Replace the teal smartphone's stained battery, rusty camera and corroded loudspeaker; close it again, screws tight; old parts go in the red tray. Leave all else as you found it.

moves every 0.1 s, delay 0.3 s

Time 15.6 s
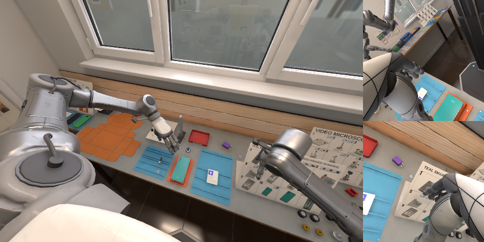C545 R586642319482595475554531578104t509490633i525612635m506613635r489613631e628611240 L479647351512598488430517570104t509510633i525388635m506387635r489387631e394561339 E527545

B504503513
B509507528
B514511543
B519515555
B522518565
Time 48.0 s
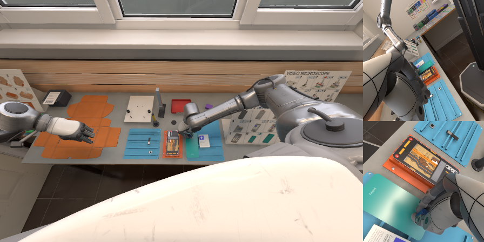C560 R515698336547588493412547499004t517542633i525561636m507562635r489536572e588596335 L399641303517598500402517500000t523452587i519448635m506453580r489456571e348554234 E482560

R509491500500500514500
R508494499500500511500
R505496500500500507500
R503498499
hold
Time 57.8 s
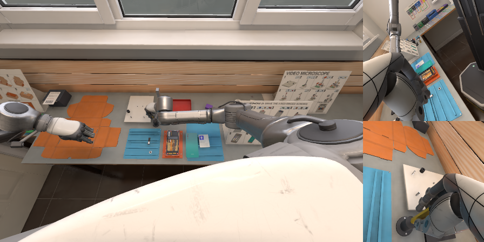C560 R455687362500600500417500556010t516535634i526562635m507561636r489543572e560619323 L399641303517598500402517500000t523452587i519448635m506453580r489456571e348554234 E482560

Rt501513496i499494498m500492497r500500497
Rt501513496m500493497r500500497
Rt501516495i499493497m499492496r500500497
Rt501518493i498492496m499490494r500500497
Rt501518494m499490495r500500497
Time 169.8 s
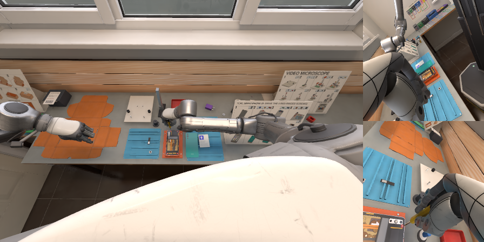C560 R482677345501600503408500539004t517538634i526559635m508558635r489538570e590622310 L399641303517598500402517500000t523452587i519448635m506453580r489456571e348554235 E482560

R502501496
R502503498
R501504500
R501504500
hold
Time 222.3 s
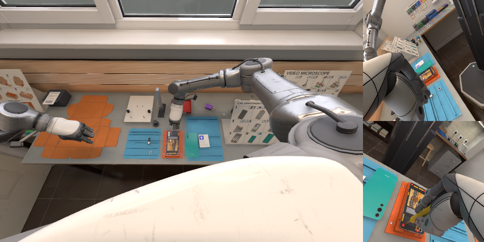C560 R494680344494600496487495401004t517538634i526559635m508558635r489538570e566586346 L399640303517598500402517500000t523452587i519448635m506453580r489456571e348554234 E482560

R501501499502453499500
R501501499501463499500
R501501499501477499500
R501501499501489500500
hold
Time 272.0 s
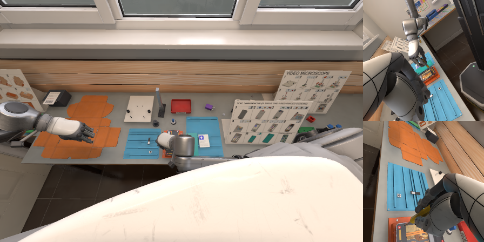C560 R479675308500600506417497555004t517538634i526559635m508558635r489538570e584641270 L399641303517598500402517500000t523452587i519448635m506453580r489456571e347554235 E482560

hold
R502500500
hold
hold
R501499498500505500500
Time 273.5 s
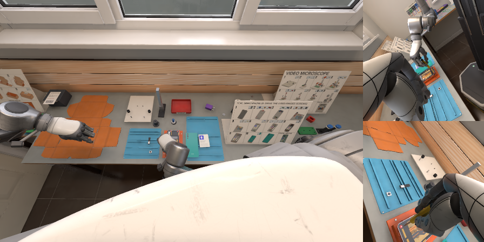C560 R479678308502600505443497582004t517538634i526559635m508558635r489538570e572644251 L399641303517598500402517500000t523452587i519448635m506453580r489456571e348554235 E482560

hold
R501500497502500501500
R501500496503500502500
R502501496
R501503498501500501500
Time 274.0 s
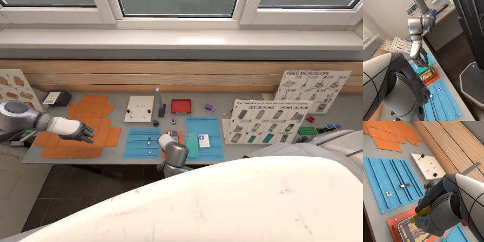C560 R479678308502600505443497582004t517538634i526559635m508558635r489538570e573644252 L399640303517598500402517500000t523452587i519448635m506453580r489456571e348554235 E482560

R501505499
R501505500
hold
hold
hold
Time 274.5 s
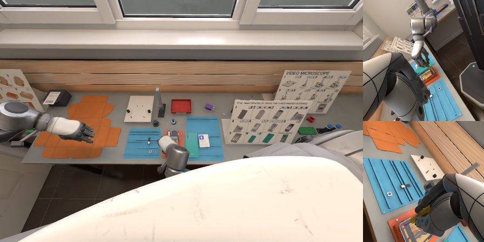C560 R479679307500600508443493582004t517538634i526559635m508558635r489538570e574644250 L399640303517598500402517500000t523452587i519448635m506453580r489456571e348554235 E482560

hold
R502501499
R502502499
R502503500
R501503500
hold
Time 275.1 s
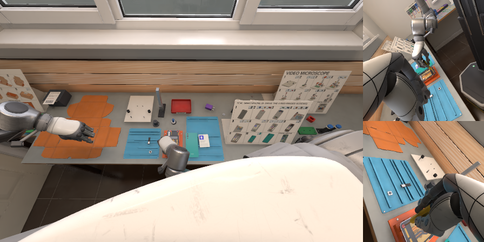C560 R479680307500600508443493582004t517538633i526559635m508558635r489538570e574644250 L399640303517598500402517500000t523452587i519448635m506453580r489456571e348554235 E482560

R502502499500494500500
R502502499500483500500
R502502500500469500500
R502501500500455500500
R503501500499447500500
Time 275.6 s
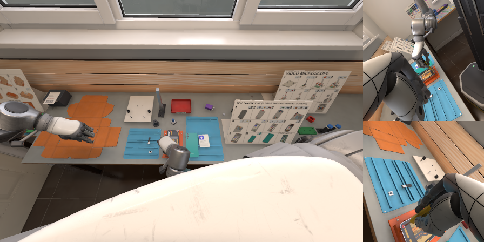C560 R479680307499600509435493575004t517538633i526559635m508558635r489538570e578644254 L399641303517598500402517500000t523452587i519448635m506453580r489456571e348554236 E482560

R503501501499444500500
R503501501499444500500
R503501501498444500500
R503501501497447500500
R504501502497450499500
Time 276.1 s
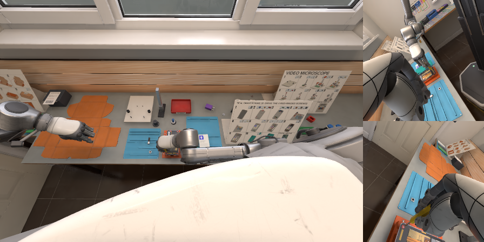C560 R478680307493600507400493495004t517538633i526559635m508558635r489538570e593626301 L398640303517598500402517500000t523452587i519448635m506453580r489456571e347554235 E482560

R504501503498455499500
R503500503499459498500
R502500501499459498500
R501500499499455498500
R501500499499450498500
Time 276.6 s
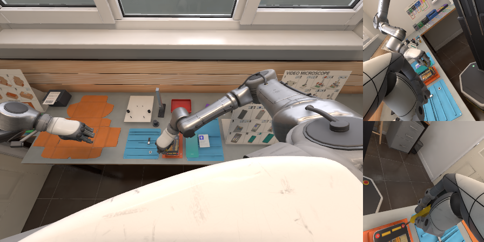C560 R479680307492600500439494421004t517538633i526559635m508558635r489538570e571588344 L399640303517598500402517500000t523452587i519448635m506453580r489456571e348554234 E482560

R501500499500446498500
R500500499500444498500
R500501499501444498500
R500501499501444498500
R501500499502443499500
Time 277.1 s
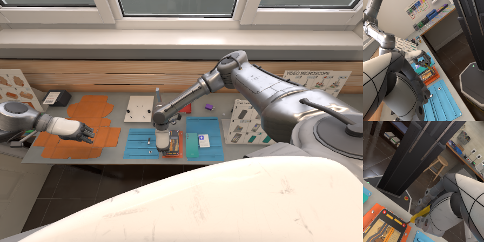C560 R479680307496600494524495403004t517538633i526559635m508558635r489538570e543583347 L399640303517598500402517500000t523452587i519448635m506453580r489456571e348554234 E482560

R501500499502443499500
R501500499502444500500
R500500499502450500500
R500501499502460500500
R501501499501474499500
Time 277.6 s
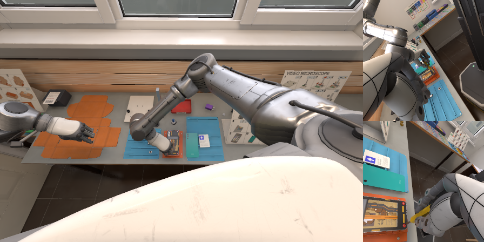C560 R480681307501600495591496459004t517538634i526559635m508558635r489538570e522582342 L399640303517598500402517500000t523452587i519448635m506453580r489456571e348554234 E482560

R501501499501488499500
hold
hold
R502501500
R501499499
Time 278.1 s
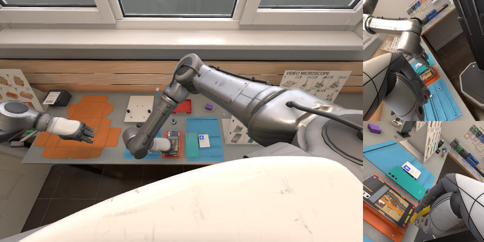C560 R479681307504600497600496508004t517538634i526559635m508558635r489538570e511580338 L399640303517598500402517500000t523452587i519448635m506453580r489456571e348554235 E482560

R501497500
R501495500500504501500
R502493500500512501500
R502493500500524500500
R502494500499538500500
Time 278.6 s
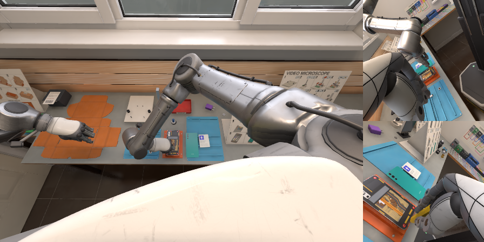C560 R479680307504600497600497506004t517538634i526559635m508558635r489538570e511579339 L399640303517598500402517500000t523452587i519448635m506453580r489456571e348554234 E482560

R502496500499548500500
R502497501499553500500e539507512
R502498501498555500500
R502498500498556501500
R502498500499556501500e556507508
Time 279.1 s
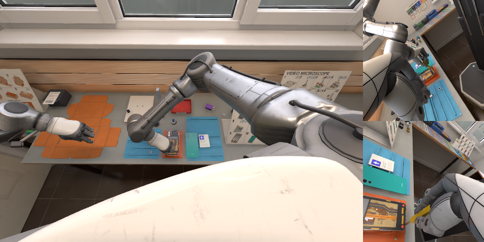C560 R480677307501600496581496441004t517538634i526559635m508558635r489538570e525581344 L399640303517598500402517500000t523452587i519448635m506453580r489456571e348554234 E482560

R502498499499555501500
R502499499499555501500e558504502
R502500499500555501500
R502500500500555501500
R502499499500554502500e561522481
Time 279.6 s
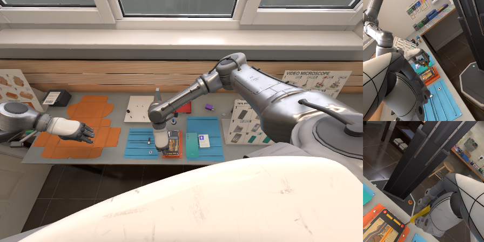C560 R479677307496600496494496400004t517538634i526559635m508558635r489538570e553584347 L399640302517598500402517500000t523452587i519448635m506453580r489456571e348554234 E482560

R501499497500553502500
R501499495500554503500e565569436
R501499496501555503500e555581414
R501499498502556502500e536581401
R501499500502556501500
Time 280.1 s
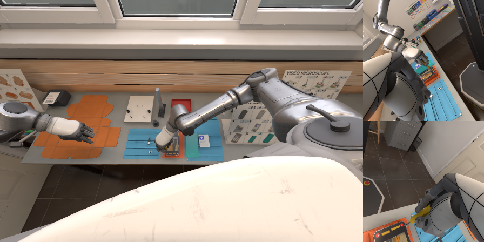C560 R479677307495600500414496449004t517538634i526559635m508558635r489538570e584601333 L399640302518598500402518499000t523452587i519448635m506453580r489456571e348554234 E482560

R501500500502554501500
R501500500502547500500
R501500499502534500500
R501499499502521500500
R501499500
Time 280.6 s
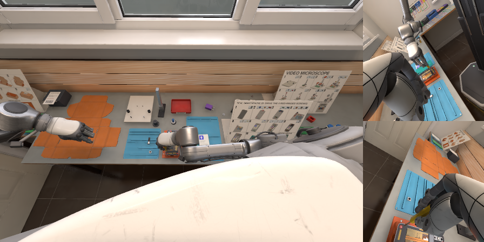C560 R479677308497600504408496540004t517538634i526559635m508558635r489538570e590635285 L399640303517598500402517500000t523452587i519448635m506453580r489456571e347554235 E482560

hold
hold
R501500499501500500500
hold
hold
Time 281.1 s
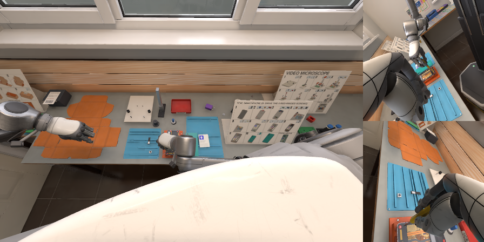C560 R479677308498600506417495556004t517538634i526559635m508558635r489538570e587639275 L399640303517598500402517500000t523452587i519448635m506453580r489456571e347554235 E482560

hold
R501499499
Re494504489
R500499499e489508474
Re485509466
R501499499e488506474
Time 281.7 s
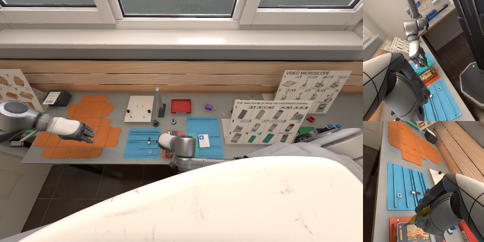C560 R479677308498600506417495556004t517538634i526559635m508558635r489538570e586639273 L399640303517598500402517499000t523452587i519448635m506453580r489456571e348554235 E482560

Re494503488
hold
hold
R501499500500508500500
R501499499501516500500
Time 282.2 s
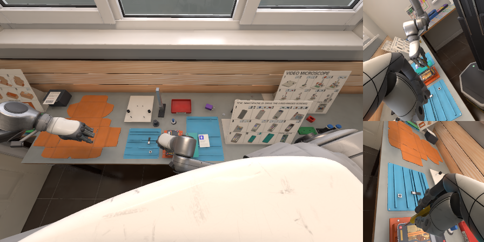C560 R479677308498600506417495556004t517538634i526559635m508558635r489538570e583642263 L399640303517598500402517499000t523452587i519448635m506453580r489456571e348554235 E482560

R501500498501523500500
R501501498501525499500e474504470
R501502499501518499500e484502489
R501502500501509500500e495501502
hold
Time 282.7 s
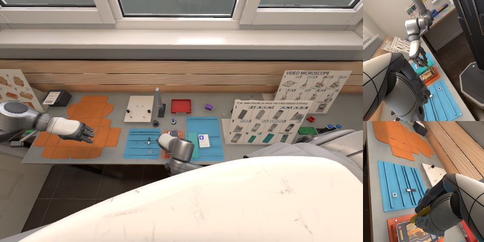C560 R479677308500600506433495574004t517538634i526559635m508558635r489538570e574644250 L399640303517598500402517500000t523452587i519448635m506453580r489456571e348554235 E482560

R501500500500501500500
hold
hold
R501499497501500500500
R501499495
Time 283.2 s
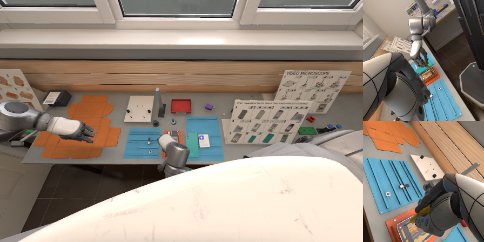C560 R479678308501600507443495582004t517538634i526559635m508558635r489538570e573644250 L399640303517598500402517500000t523452587i519448635m506453580r489456571e348554235 E482560

R501501496501500500500
R501503498
R501505499
R501504499
R501502499
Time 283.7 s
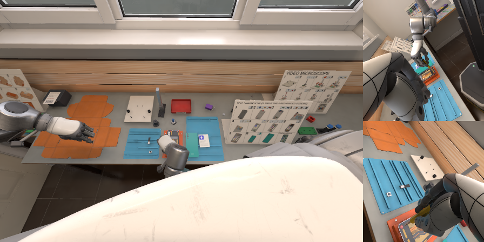C560 R479678307501600508443494582004t517538634i526559635m508558635r489538570e573644249 L399640303517598500402517499000t523452587i519448635m506453580r489456571e348554235 E482560

hold
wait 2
R501500500
R502501500
R502502500
R501504500
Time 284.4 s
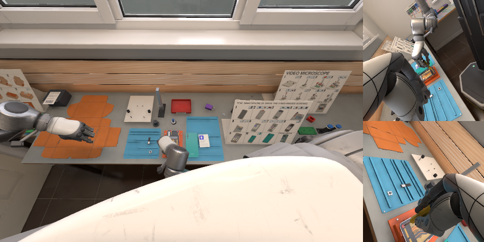C560 R479680307501600508443494582004t517538634i526559635m508558635r489538570e573644249 L399640303517598500402517500000t523452587i519448635m506453580r489456571e348554235 E482560

R501505500
R501503499
R502502499500494500500
R502501499500483500500
R502501500500469500500
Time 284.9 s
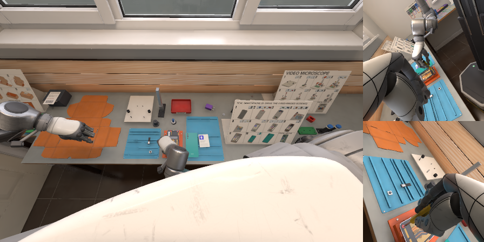C560 R479681308501600509443494582004t517538633i526559635m508558635r489538570e573644249 L399640303517598500402517500000t523452587i519448635m506453580r489456571e348554235 E482560

R502501500499456501500
R503501501499448501500
R503501501499445500500
R502501500499444500500
R502501500498444500500
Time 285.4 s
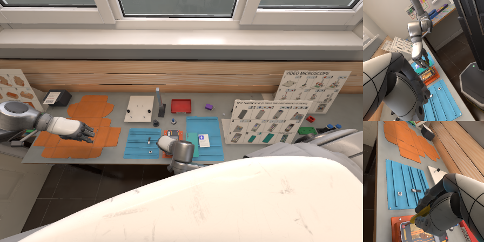C560 R479681307497600509411494544004t517538633i526559635m508558635r489538570e589638277 L399640303517598500402517500000t523452587i519448635m506453580r489456571e348554236 E482560

R503501501498446500500
R504500502497450499500
R504500503498454499500
R503501502498457499500
R502500501499457498500
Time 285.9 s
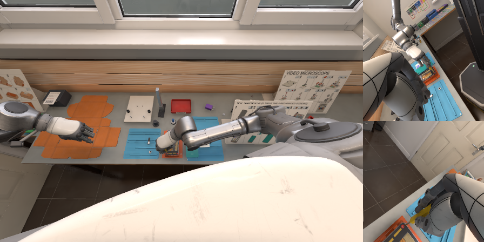C560 R478681306492600504414495450004t517538633i526559635m508558635r489538570e584604331 L399640303517598500402517500000t523452587i519448635m506453580r489456571e347554235 E482560

R501500500499453498500
R501500499499449498500
R501500499499446498500
R500500499500445498500
R500500499501444498500
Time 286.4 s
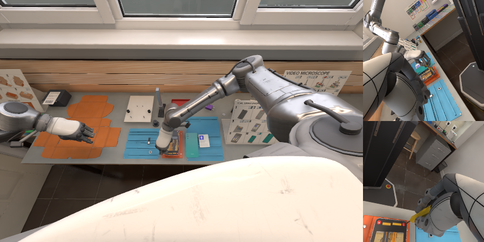C560 R479681307493600497477496403004t517538633i526559635m508558635r489538570e555585347 L399640303517598500402517500000t523452587i519448635m506453580r489456571e348554234 E482560

R500501499502444499500
R500501499502444499500
R501500499502444499500
R501501499502444500500
R501501500502450500500
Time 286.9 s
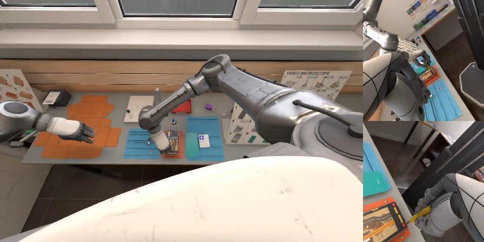C560 R479681307499600494568496427004t517538634i526559635m508558635r489538570e527584343 L399640303517598500402517500000t523452587i519448635m506453580r489456571e348554234 E482560

R501501499501461500500
R501501499501475500500
R501500500501488500500
hold
hold
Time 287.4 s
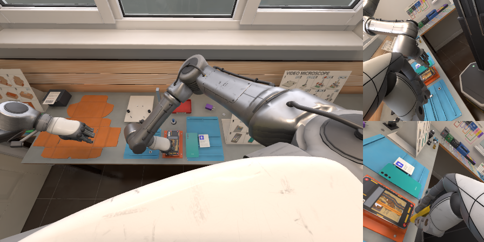C560 R479681307503600496600497502004t517538634i526559635m508558635r489538570e513581339 L399640303517598500402517500000t523452587i519448635m506453580r489456571e348554235 E482560

hold
R501498499
R501497499500501500500
R501494500500508500500
R501493500500517500500
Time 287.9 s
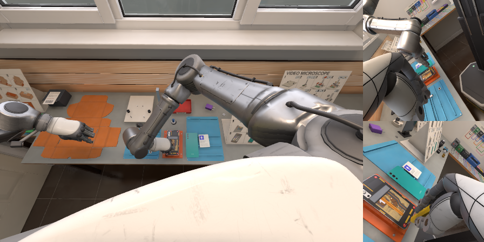C560 R479680307503600497600497508004t517538634i526559635m508558635r489538570e512580338 L399640303517598500402517500000t523452587i519448635m506453580r489456571e348554234 E482560

R502494500500531500500
R502497500500543500500
R502499500500551500500e534509510
R502500500499554500500
R502499500499555500500
